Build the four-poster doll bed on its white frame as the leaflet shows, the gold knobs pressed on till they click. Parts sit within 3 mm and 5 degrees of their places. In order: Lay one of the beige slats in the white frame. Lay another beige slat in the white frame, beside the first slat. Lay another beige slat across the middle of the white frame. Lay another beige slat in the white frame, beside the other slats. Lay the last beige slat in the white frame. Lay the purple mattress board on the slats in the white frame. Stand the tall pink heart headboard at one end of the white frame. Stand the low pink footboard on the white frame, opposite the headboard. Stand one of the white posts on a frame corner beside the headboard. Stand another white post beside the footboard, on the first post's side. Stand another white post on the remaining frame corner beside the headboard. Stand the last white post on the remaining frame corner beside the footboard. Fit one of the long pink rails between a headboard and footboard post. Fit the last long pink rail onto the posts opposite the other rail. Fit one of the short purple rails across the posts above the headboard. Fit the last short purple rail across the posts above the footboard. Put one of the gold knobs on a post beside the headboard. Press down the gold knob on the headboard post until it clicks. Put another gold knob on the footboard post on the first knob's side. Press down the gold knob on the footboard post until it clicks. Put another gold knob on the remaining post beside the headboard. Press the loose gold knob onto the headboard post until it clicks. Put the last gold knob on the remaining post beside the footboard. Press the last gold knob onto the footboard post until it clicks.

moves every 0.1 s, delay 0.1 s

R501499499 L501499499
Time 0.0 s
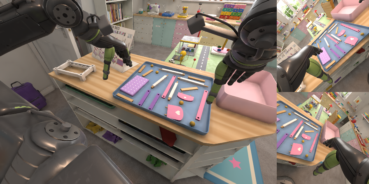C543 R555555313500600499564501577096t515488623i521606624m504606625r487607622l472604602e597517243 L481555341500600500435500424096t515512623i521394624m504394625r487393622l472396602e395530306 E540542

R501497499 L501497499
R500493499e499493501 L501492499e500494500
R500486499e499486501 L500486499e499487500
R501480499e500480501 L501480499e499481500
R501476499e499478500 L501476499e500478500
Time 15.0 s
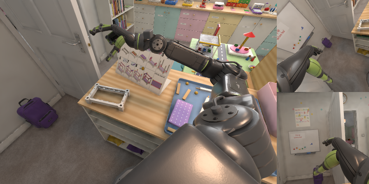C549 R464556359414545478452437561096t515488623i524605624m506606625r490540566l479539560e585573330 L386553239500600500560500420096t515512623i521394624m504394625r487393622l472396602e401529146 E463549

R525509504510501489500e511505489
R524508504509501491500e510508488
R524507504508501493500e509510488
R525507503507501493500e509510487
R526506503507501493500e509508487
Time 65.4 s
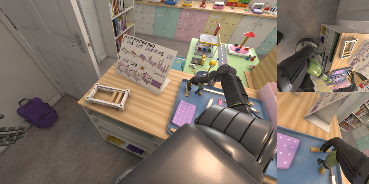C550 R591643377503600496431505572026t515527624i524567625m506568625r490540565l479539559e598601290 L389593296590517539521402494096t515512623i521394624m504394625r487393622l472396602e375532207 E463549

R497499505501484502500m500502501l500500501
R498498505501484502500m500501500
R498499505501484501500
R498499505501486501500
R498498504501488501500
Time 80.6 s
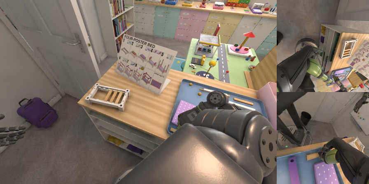C549 R557642308500600500406500465000t515542624i524550625m506550625r490541560l479541555e600599250 L389594296590517539521402494096t515512623i521394624m504394625r487393622l472396602e375532208 E463549

hold
hold
hold
R499500500
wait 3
R499501500
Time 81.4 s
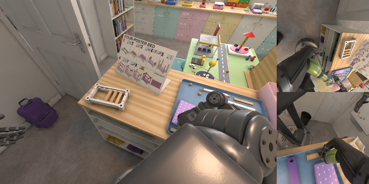C549 R557643308500600500406500465000t515542624i524550625m506550625r490541560l479541555e600600250 L389594296590517539521402494096t515512623i521394624m504394625r487393622l472396602e375532208 E463549

R498504501
R498504501
R499502501
R500504500
R500508499
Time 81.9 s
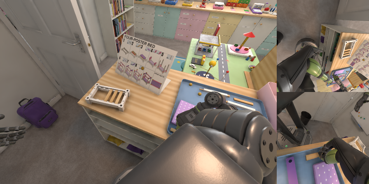C549 R556645308500600500406500465000t515542624i524550625m506550625r490541560l479541555e600600251 L389594296590517539521402494096t515512623i521394624m504394625r487393622l472396602e375532208 E463549

R500508499
R501506500
hold
hold
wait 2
R503500503
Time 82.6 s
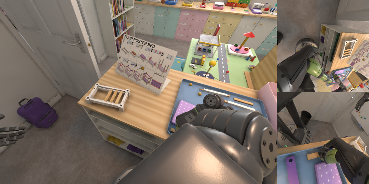C549 R556648308500600500406500465000t515542624i524550625m506550625r490541560l479541555e599601250 L389594296590517539521402494096t515512623i521394624m504394625r487393622l472396602e375532208 E463549

R507500506
R508500508
R508500509
R508500509500500500500
R508500508
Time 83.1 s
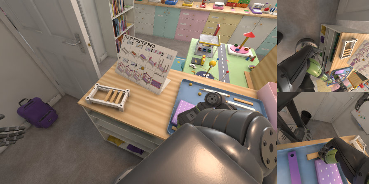C549 R559648311500600500406500465000t515542624i524550625m506550625r490541560l479541555e600601253 L389594296590517539521402494096t515512623i521394624m504394625r487393622l472396602e375532208 E463549

R508500508
R508500508
R508500507
R508500507
R508500508
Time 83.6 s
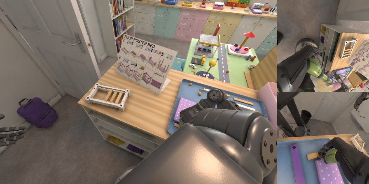C549 R564648316500600500406500465000t515542624i524550625m506550625r490541560l479541555e601600257 L389594296590517539521402494096t515512623i521394624m504394625r487393622l472396602e375532208 E463549

R508500508
R508500508
R508500508
R508500508
R507500506
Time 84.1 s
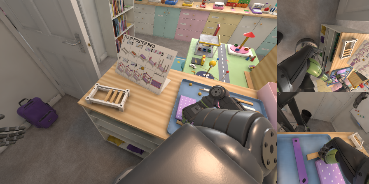C549 R568648320500600500406500465000t515542624i524550625m506550625r490541560l479541555e603600260 L389594296590517539521402494096t515512623i521394624m504394625r487393622l472396602e375532208 E463549

R501500501
R495500495
R493500491
R493500491t502513495i498494498m500494497r500500501
R492500491t503523490i497489495m499489494r500500499l500500499
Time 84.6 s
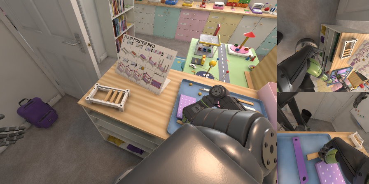C550 R568648320500600500406500465000t515542624i524550625m506550625r490541560l479541555e602599260 L389594296590517539521402494096t515512623i521394624m504394625r487393622l472396602e375532207 E463549

R492500491t504527487i496487494m499487493r500501498l500500498e496505492
R492500491
R493499492t504523488m501490494r500501497l500501498
R496496495l500501498
R498493498t503521489
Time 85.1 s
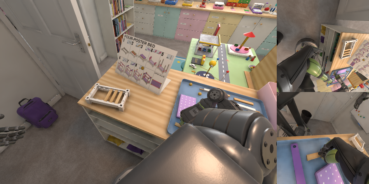C549 R563647315500600500406500465000t515547622i524549625m505547624r490542558l478541553e601601256 L389593296590517539521402494096t515512623i521394624m504394625r487393622l472396602e375532207 E463549

R500490499500497500500t502511494i498495497m501497497r500500501l501499501
R500489499500494500500t501492500i501508500m501510500r500500504l501497503
R500492500500489501500t500478502i500514500m501516501r500498508l501498507
R500496500500485501500t500478503i500517501m501518502
R500498500500483500500m501514502r500500503l500500504
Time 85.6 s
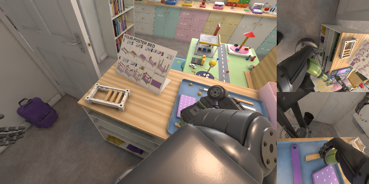C549 R563643315500600500410500457000t516541622i524556625m505555623r490541561l479539555e603599259 L389593296590517539521402494096t515512623i521394624m504394625r487393622l472396602e375532207 E463549

R500498499500483500500m501508501r500500502l500500502e510487519
R500499499499482500500i499503500r500500502e513481520
R500499499500482500500
R499499499500482500500
R499499499500483500500
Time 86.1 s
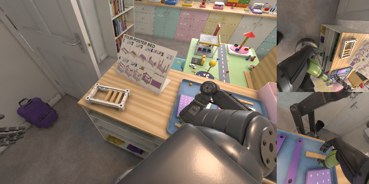C550 R563643315499600500429500429030t515524625i523569626m506569625r490540566l478539559e608593268 L389594296590517539521402494096t515512623i521394624m504394625r487393622l472396602e375532207 E463549

R500498499500485500500
R500498499500487500500
R500499499500490500500
R499499499500493500500
hold
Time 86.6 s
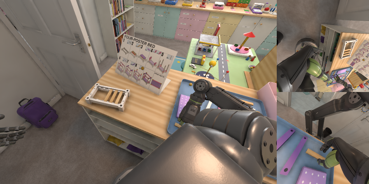C550 R562643314500600500451500413030t515524625i523569626m506569625r490540566l478539559e609590276 L389594296590517539521402494096t515512623i521394624m504394625r487393622l472396602e375532207 E463549

R500499499500499500500
hold
hold
R502500500
R502501501500501500500
R502500501
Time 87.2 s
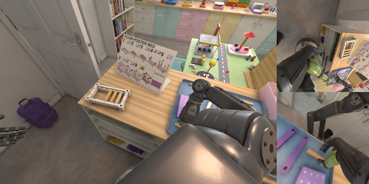C550 R562643314500600500454500411030t515524625i523569626m506569625r490540566l478539559e609590276 L389594296590517539521402494096t515512623i521394624m504394625r487393622l472396602e375532207 E463549

hold
hold
hold
R500506499
R500513499
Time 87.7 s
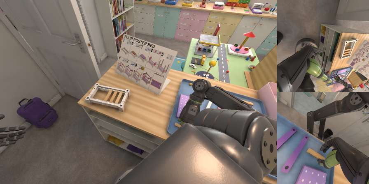C550 R563643315500600500453499412030t515524625i523569626m506569625r490540566l478539559e609590276 L389594296590517539521402494096t515512623i521394624m504394625r487393622l472396602e375532207 E463549

R500514499
R500510499
R500507499
R500505499
R500503499
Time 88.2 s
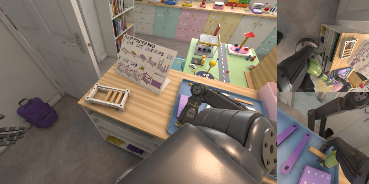C550 R563650315500600500453499412030t515524625i523569626m506569625r490540566l478539559e608591276 L389594296590517539521402494096t515512623i521394624m504394625r487393622l472396602e375532207 E463549

hold
R500501499500500500500
Ri501500500
Rt499500500
hold
Rt499506500i500494500m500495500
hold
R500500499i500494500m500495500
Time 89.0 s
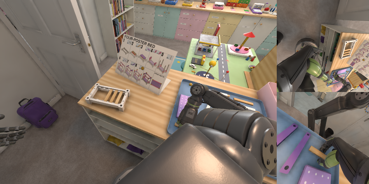C549 R563650315500600500453500412030t516524625i524569626m506569625r490540566l478539559e608591276 L389594296590517539521402494096t515512623i521394624m504394625r487393622l472396602e375532208 E463549

Rt500507500i500494500m500495500
Rt500506500i500494500m500495500
Rt500507499i500493499m500495500
R500501499t500504499i499497499m500499500
Rt500509498i499497499m500498499r500500499
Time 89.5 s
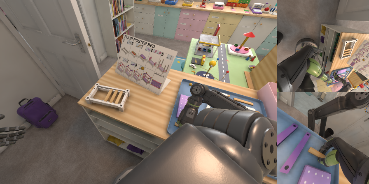C549 R563650315500600500453500412017t515529626i524560626m506561626r490540566l478539559e608591276 L389594296590517539521402494096t515512623i521394624m504394625r487393622l472396602e375532207 E463549

Rt501513496i498495498m500497498r500500497l501500498
Rt501516496i499493498m500495498
Rr500500497l501501497
Rm499495498r500500497
R500499499t501514496l501500498
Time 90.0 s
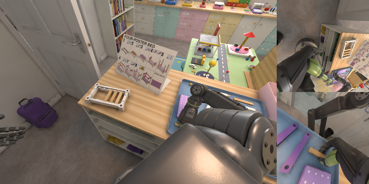C550 R563650315500600500453500412015t515530625i524560626m507561625r490540563l479540557e608591276 L389594296590517539521402494096t515512623i521394624m504394625r487393622l472396602e375532207 E463549

R500492499r500500497l500500498
R498482500e504493503
R492472503500501500500r500500497l500500498e508483511
R483466507500503500500e506482519
R470470513500506501500m500494497r500501497l500501498e499491527
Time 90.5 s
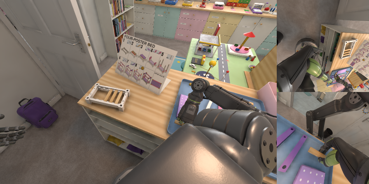C549 R559639316500600500451500413015t515531625i524560626m506561625r490540559l479540554e610586281 L389594296590517539521402494096t515512623i521394624m504394625r487393622l472396602e375532207 E463549

R460478518500509501500
R454488521500513501500
R452495522501516502500i498492497r500501499l500501499
R452498521501518502500
R452499521501519502500
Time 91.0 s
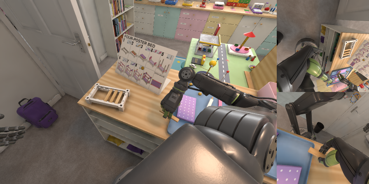C550 R537633326499600500434499425015t515530625i524560626m506561625r490541557l478541552e606585296 L389593296590517539521402494096t515512623i521394624m504394625r487393622l472396602e375532207 E463549

R452499521501519503500t502514496r499501499
R452499521501519503500
R451500522501519503500
R451500522501519503500
R451500521501519503500
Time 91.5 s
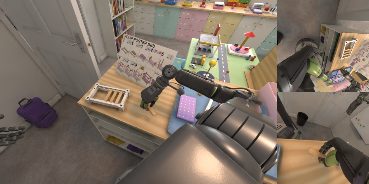C550 R511633338496600501412497453015t515530625i524560626m506561625r490542556l478542551e596589310 L389593295590517539521402494096t515512623i521394624m504394625r487393622l472396602e375531207 E463549

R451499521501519503500
R451499521501519503500
R451499521502519503500
R451500521502519502500
R451500521501519502500
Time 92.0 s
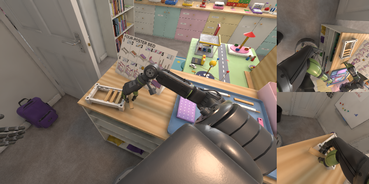C550 R482633352493600504401493490015t515530625i524560626m506561625r490542556l478542551e573602320 L389593295590517539521402494096t515512623i521394624m504394625r487393622l472396602e376531207 E463549

R450499521501519503500
R451499521502518502500
R451500521502516502500
R451500521501512502500
R455502519501508501500
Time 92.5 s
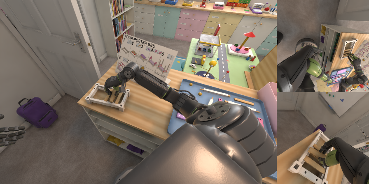C550 R455633364491599506402490520015t515530625i524560626m506561625r490542556l478542551e547607324 L389593295590517539521402494096t515512623i521394624m504394625r487393622l472396602e376531207 E463549

R462504516501505500500
R474507511
R484509506
R493507502
R499501501501500501500
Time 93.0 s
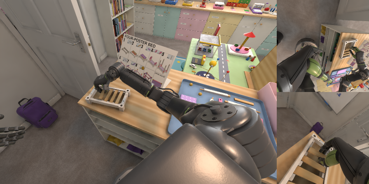C550 R443637369492599507403490524015t515530625i524560626m506561625r490542556l478542551e535606325 L389594295590517539521402494096t515512623i521394624m504394625r487393622l472396602e376531206 E463549

R501499500
hold
hold
R500501499499503500500
R499503500497505500500
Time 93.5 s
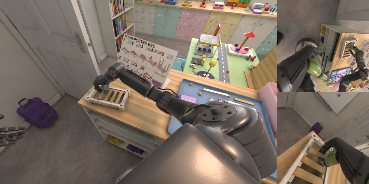C550 R442637370491599507404490525015t515530625i524560626m506561625r490542556l478542551e534606325 L389593295590517539521402494096t515512623i521394624m504394625r487393622l472396602e376531206 E463549

R499503500
R500502500499501500500
R501501498
R501500497
R501501499498500501500
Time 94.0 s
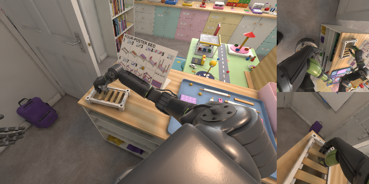C550 R442639369492600505405491529015t515530625i524560626m506561625r490542556l478542551e533607324 L389594295590517539521402494096t515512623i521394624m504394625r487393622l472396602e376531206 E463549

R501503500495500502500
R501503500
R501503500
R502502500
R503501499499500499500
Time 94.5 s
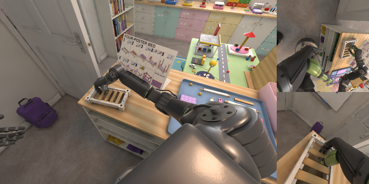C550 R441641369490599500405490529015t515530625i524560626m506561625r490542556l478542551e532607324 L389594295590517539521402494096t515512623i521394624m504394625r487393622l472396602e376531206 E463549

R502501500498500495500
R500502500498500492500
R499502500499500493500
R499502500499500496500
R501501500
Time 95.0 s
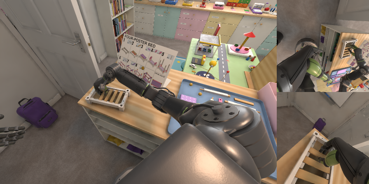C550 R442642369500600497404500529015t515530625i524560626m506561625r490542556l478542551e529605326 L389594295590517539521402494096t515512623i521394624m504394625r487393622l472396602e376531206 E463549

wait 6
R502500500
hold
hold
Rt501507498i500497499m500498499
Rt500499500i500499500m500499500
Rt500498500i500502500m500502500
Rt500496500i500504500m500504500
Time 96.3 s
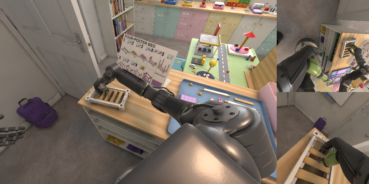C550 R442643370500600497404501529017t515529625i524561626m506561625r490542556l478542551e528605326 L389594295590517539521402494096t515512623i521394624m504394625r487393622l472396602e376531207 E463549

R502499499t500496500i500505500m500505500
hold
Rm500501500
Rt500495500m500499500
R501497499t500494501
R501494500
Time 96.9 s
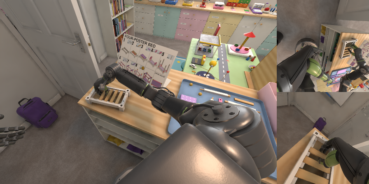C550 R442643369500600497404501529023t515528624i524566626m506566625r490542556l478542551e529605326 L389594295590517539521402494096t515512623i521394624m504394625r487393622l472396602e376531206 E463549

R501491500t500494501
R502491500
R502487499t500495500
R501479499
R501476500t500501500i500501500r500499502l500500502
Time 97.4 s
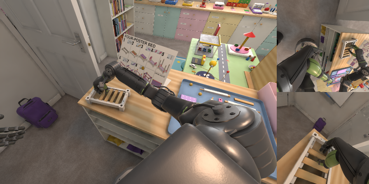C550 R442637369500600497404501529029t515522625i524566626m506565625r490542556l478542551e529603327 L389593295590517539521402494096t515512623i521394624m504394625r487393622l472396602e376531206 E463549

R501480500t500505499m500501500r501497503l500498504
R501487499r500498506l500499504
Rt500504499r500499504l501498505
Rt500502500r500500503l500500503
R501499500r500500502
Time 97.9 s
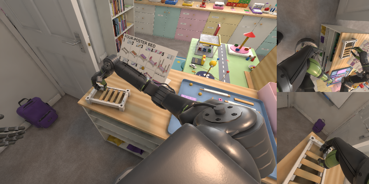C550 R442630369500600497404501529026t515526624i524567626m506566625r490540562l478540557e528601329 L389594295590517539521402494096t515512623i521394624m504394625r487393622l472396602e376531206 E463549

Rr500500502l501500502
Ri500502500l501500501
Rt500491502i499511502m499493496
Rt500477502i497525502m499482478r500500501
Rt500470500i494532499m499479462r500500502l500500501
Rt500470497i495527496m499485460l500499501
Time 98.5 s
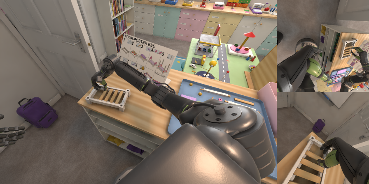C550 R442630369500600497404501529035t515518626i523578628m507558618r490540564l479540559e528601329 L389594295590517539521402494096t515512623i521394624m504394625r487393622l472396602e376531206 E463549

Rm500496474
Ri498507498m501499490
Ri497503499m501500494
hold
R506499499t501508501i498496501
